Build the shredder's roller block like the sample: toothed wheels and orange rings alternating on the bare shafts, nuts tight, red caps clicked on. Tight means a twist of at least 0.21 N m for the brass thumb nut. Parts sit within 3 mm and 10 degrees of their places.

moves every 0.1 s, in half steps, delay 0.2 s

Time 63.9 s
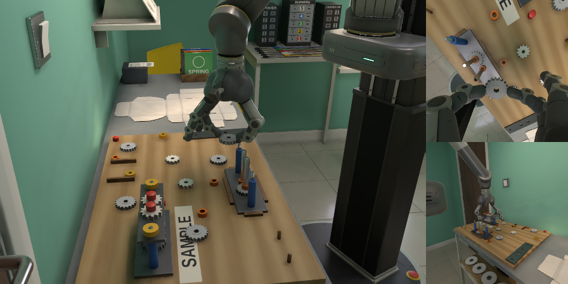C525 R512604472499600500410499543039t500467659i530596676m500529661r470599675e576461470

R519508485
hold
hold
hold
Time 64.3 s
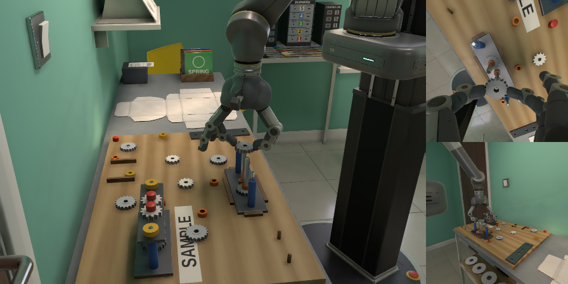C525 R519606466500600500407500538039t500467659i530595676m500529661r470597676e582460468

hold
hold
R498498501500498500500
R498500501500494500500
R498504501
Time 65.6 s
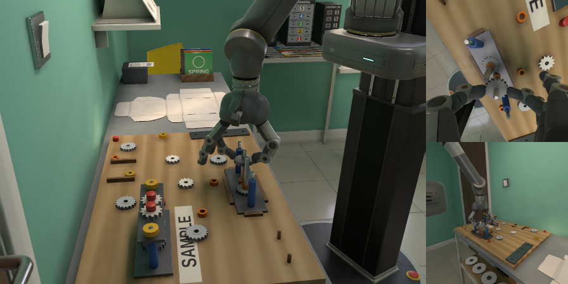C525 R519616467500600500406500535039t500467659i530595676m500529661r470597676e576467465

R500530500
R500514500
hold
hold
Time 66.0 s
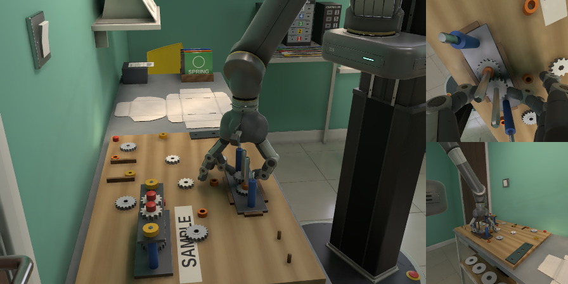C525 R519627467500600500406500535039t500467659i530595676m500529661r470597676e570473462

Rt500505498m500492497
R500500500t500500501m500499500
Rt500498500m500501500
R500496500t500497500m500503500
R500484500t500495500m500505500
R500464500t500498500i500509496r500508496
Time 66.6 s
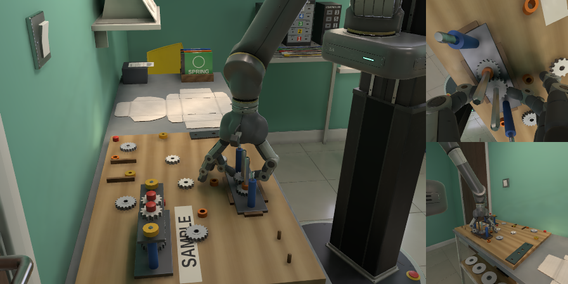C525 R519627467500600500406500535040t500466659i530595676m500529660r470597676e570473463

R500436500i500519490r500517490
R498416501500502500500t500501499i500522486r500520487
R488412502500510500500i500518487r500518487
R472422504502522499500i500512491r500512490
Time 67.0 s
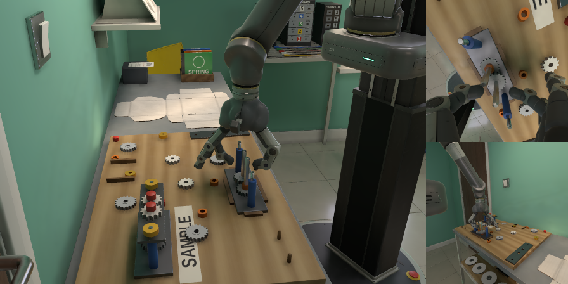C525 R519616467500600500406500535047t500463659i530608670m500533661r470607670e574468465

R451454507502538499500i500508494r500508494
R434490509502550499500
R433528507500550500500i500502498r500502498e463558466
R446554505500542500500e457568467
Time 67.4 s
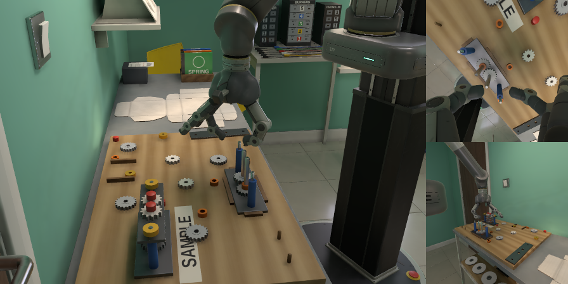C525 R511603468500600500416500555046t500464658i530624658m500533661r470624658e580462467

R470576503500524500500r500501499e456566474
R490586503i500503498r500503497e462558480
R499572503r500503497
R500550500499500503500i500502498r500504496
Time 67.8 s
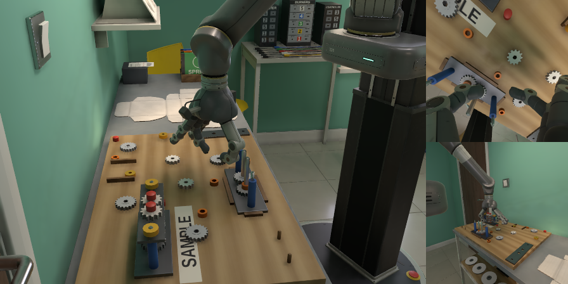C525 R501616469501600500433500574046t500464658i530622659m500533661r470621660e571475461

R500526500r500503497
Rr500503497
hold
Rr500503497
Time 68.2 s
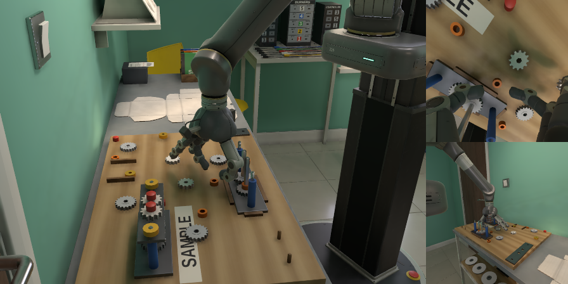C525 R501626469500600500433500574046t500464658i530625656m500533661r470620661e566483459

R502500499t500503500m500495500r500506495
R502508499t500511500m500489500
R500516500
R498520501t500506500m500494500
